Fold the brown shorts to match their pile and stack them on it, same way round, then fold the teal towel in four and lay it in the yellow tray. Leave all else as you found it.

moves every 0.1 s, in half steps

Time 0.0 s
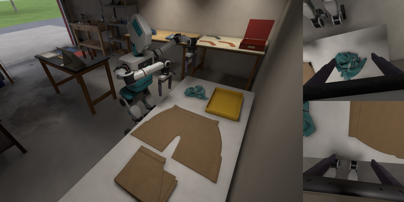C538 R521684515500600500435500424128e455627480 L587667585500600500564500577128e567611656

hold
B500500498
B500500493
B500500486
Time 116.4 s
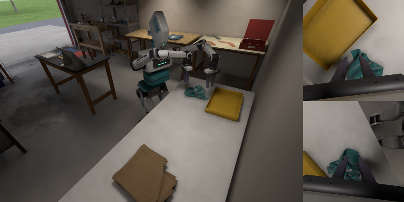C538 R574687554503600497479504598039e501607535 L623687530502600493408499462039e618617610

R504542502505530504500 L503540500498472504500e506508505
R501544502505526504500 L503546500498474504500e506510501
R500546500504520502500 L500548500498480504500
R500548500503512500500 L499546498498490501500
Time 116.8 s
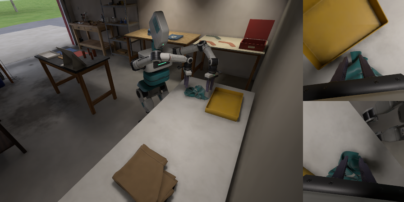C538 R574697555500600500496500600039e504611535 L623697530500600492416495446039e619619610

R500544500 L500544500
R500534500 L500534500500500500500
R500522500 L500522500
R500510500 L500510500
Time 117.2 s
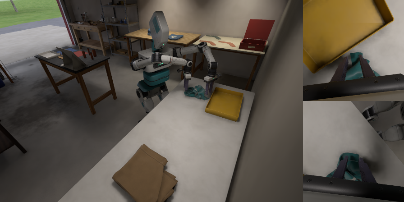C538 R574704555500600500497500600039e505614534 L623704530500600492416496446039e620622610

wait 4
L500500500
R500498500
hold
hold
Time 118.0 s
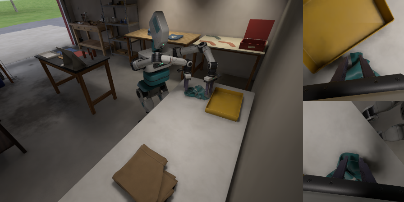C538 R574703555500600500497500600039e505614534 L623704530500600492416496446039e620622610

hold
R500508500 L500508500
R500518500 L500516500
R500528500 L500528500
R500536500 L498536501
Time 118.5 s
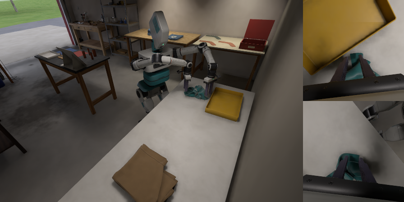C538 R574707555500600500497500600039e506616533 L623707530500600492416496446039e621624609

R500540500 L498542501
R498540501 L500540500
R498534501 L500536500
R500528500 L500528500
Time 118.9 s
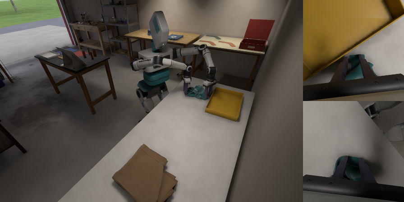C538 R574715555500600500497500600039e508620533 L623716530500600492416496446039e621628608

R499520498 L498520501
R499514498 L498514501
L501508502
hold
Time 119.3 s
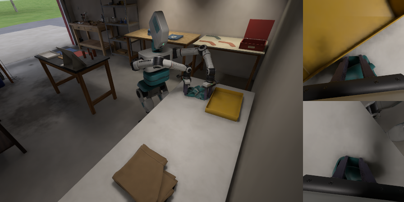C538 R574718555501600500497500600039e508621532 L623718530500600491416495446039e622629608

hold
hold
hold
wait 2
R499506498500500503493 L501506502500500500493
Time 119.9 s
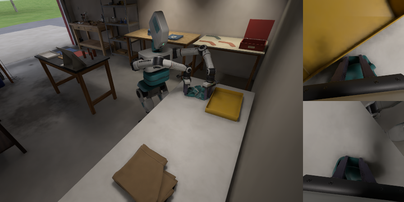C538 R574718555501600500497500600039e508621532 L623718530500600491416495446039e622629608

hold
hold
R500508500498500501504 L500504500502500499493
R500506500500500500493 L501506502502500499493
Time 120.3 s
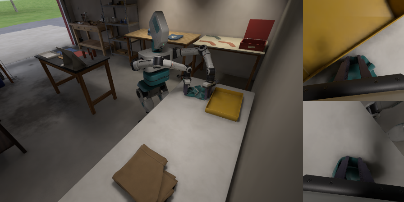C538 R574718555500600500497500600032e509622533 L622718530500600491416495446029e622629608

L501506502502500499493
L501506502502500499493
R500506500498500501504 L501506502502500499493
R500506500498500501493 L504506502502500499493
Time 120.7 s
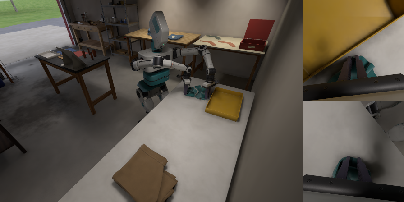C538 R574718555501600500497500600026e508621533 L622718530500600491416495446015e622629608

L504506502502500499494
L502506503500500500496
L501506502500500500497
R499506498501500502493
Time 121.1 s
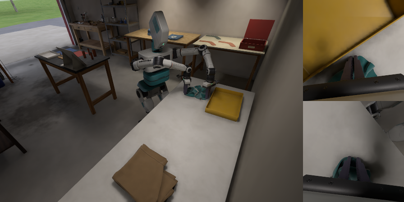C538 R574718555500600499497501600019e509621533 L623718530500600490416495446005e622629608

L501508502503500500497
R499506498500500500495
hold
R500506500501500502496
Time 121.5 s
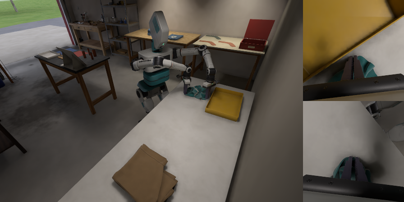C538 R574718555501600500497500600011e508621533 L623718530500600491416495446004e622629608

hold
L501506502502500499504
hold
R500506500498500501497
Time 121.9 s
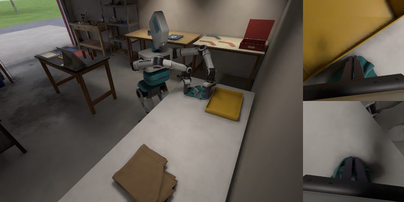C538 R574718555500600500497500600010e508622532 L623718530500600491416495446004e622629608

hold
R499506498500500500497
hold
hold
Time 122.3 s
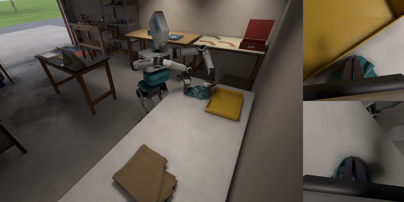C538 R574718555500600500497500600009e508621532 L623718530500600491416495446004e622629608

R500506500501500502497
R500506500501500502504
hold
L501508502500500500500
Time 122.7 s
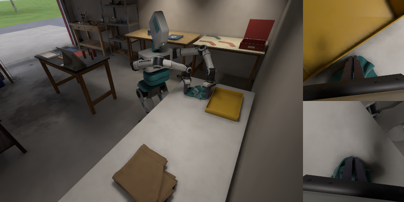C538 R574718555500600500497500600009e508622532 L623718530500600491416495446005e622629608

hold
hold
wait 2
R497492500498496501490 L501492504500500497490
R495474496497490500500 L500474507500498497500
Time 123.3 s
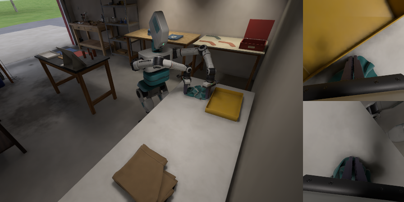C538 R574717555500600500496500600009e508621533 L623717531500600491416495446004e622629609

R492448496499484498500 L498448511502498496500e495464514
R490428493499478498500 L495426514501496494500e493452518
R488422491498474497500 L495420516500496493500e493450523
R489426488498472497500 L497426520500496493500
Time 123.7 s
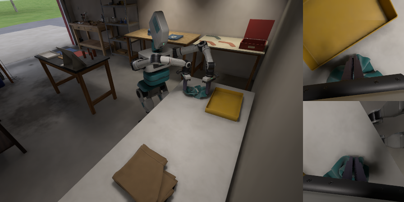C538 R572703553502600498480502598008e502614531 L622703533505599490417498444004e621619613

R489438486496468498500 L498438521500494493500
R491448482493466498500 L498448521498494494500
R493456480490468497500e480476500 L500456523498494494500
R493460480492468499500e480478500 L501460524495494494500
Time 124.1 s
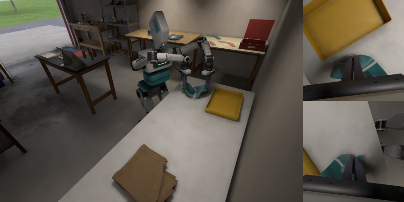C538 R570691550505600494458508590007e496609530 L622691538510599489420501440004e621612620

R493462480492466499500 L501464527495494494500
R494466479493466498500 L501466527497494492500e504486535
R496468478492468496500 L501468527498494494500e509496531
R496468475490468497500 L502468529498494494500e508496534
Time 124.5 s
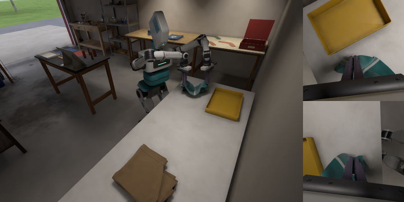C538 R568683545509599490437513577007e492606529 L622683544515598485422503437004e622609628

R496470475492466499500 L503470530497494492500
R496472478493466498500 L500472530497496492500
R497472477492468496500 L500472530497496492500
R497472477490468497500 L502472529495494494500
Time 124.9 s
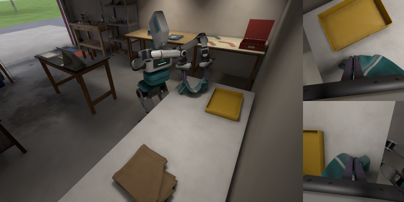C538 R567677540514598487421519558007e487604526 L622677551521596482425505435004e623607636

R499472478490468497500 L502472529496494495500
R500474480493466498500 L501472527498494494500
R500472480492466499500 L501472524497494492500
R501472482490468497500 L500472523495494494500
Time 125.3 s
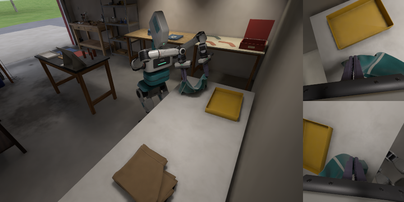C538 R567670535519597485409523535007e482604524 L623671557526594480428506431004e623606643

R501470482488470497500 L500472523496494495500
R501470482484470499500 L500470523496494495500
R501470482484470502500 L498470521496496495500
R501472482484470502500 L498470521496496495500
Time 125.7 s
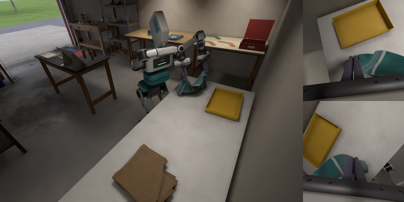C538 R567664531523595480404526511007e479603524 L623664562530593477430505429004e622605649

R504472482484470499500 L498472521495494496500e504508522
R506472481484470499500 L498472521495494496500e504510522
R506472481484470499500 L498472521496496495500
R506472481483470500500 L497472520496496495500
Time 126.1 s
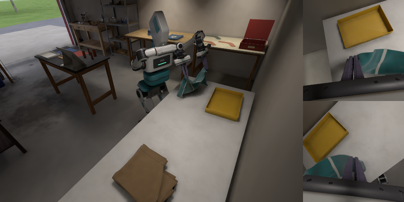C538 R568658527528592475404525486007e477602524 L622658566534591474433504426004e623606654

R506472481483470500500e487492502 L499472518495494496500
R507472482484470499500e488492501 L499474518495494496500
R508472484486470501500 L497474520495496494500
R510472483484470499500 L496472518495496494500e501506514
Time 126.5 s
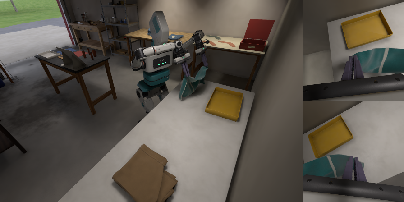C538 R569652523534589471410522462007e475601524 L622652570538588472435504424004e622606659

R510474483484470499500 L498472517495494496500e504512509
R509476486484470499500 L500476517496494498500e503508510
R509478486486472501500 L499478516496496495500
R509482488488478501500 L498482511496496495500
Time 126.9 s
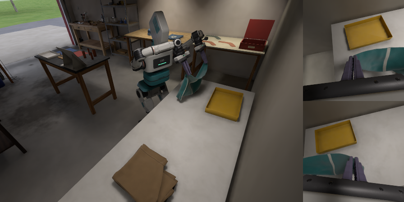C538 R571646520540586469421516441007e472602523 L622646574541586469437502422004e623608661

R506486491490484500500 L499488508
R504492495494488499500 L499490506499498498500
R502496499497494500500
hold
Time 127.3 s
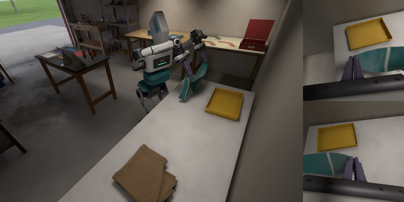C538 R572644518543585469426513434007e472602522 L621644575543585469438502421004e622607662

hold
R500500500
R500500500500498500500
hold
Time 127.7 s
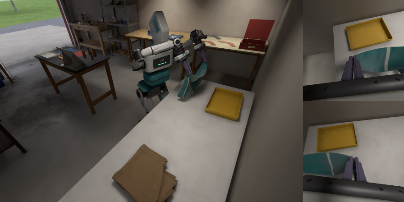C538 R572644518543585468426513434007e472602522 L621644575543585469438502421004e622607662

hold
hold
hold
hold
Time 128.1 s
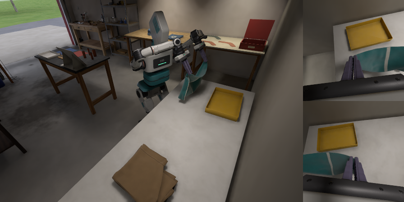C538 R572644518543585469426513434007e472602522 L621644575543585469438502421004e622607662

hold
hold
hold
hold
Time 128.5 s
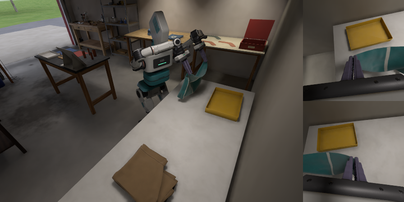C538 R572644518543585469426513434007e472602522 L621644575543585469438502421004e622607662

hold
hold
hold
hold
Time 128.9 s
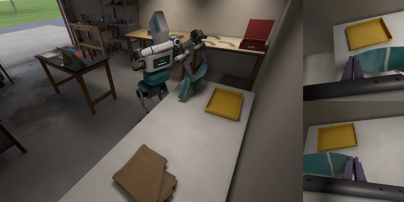C538 R572644518543585469426513434007e472602522 L621644575543585469438502421004e622607662

hold
hold
hold
hold
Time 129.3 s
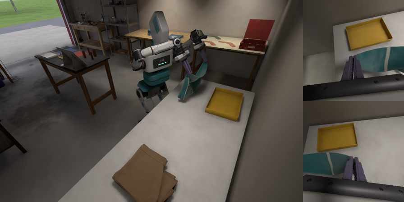C538 R572644518543585469426513434007e472602522 L621644575543585469438502421004e622607662

hold
hold
hold
hold
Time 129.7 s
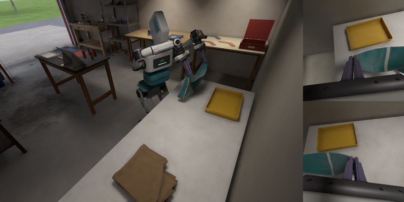C538 R572644518543585469426513434007e472602522 L621644575543585469438502421004e622607662

hold
hold
hold
hold
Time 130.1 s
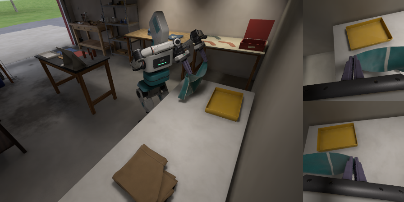C538 R572644518543585469426513434007e472602522 L621644575543585469438502421004e622607662

hold
hold
hold
hold
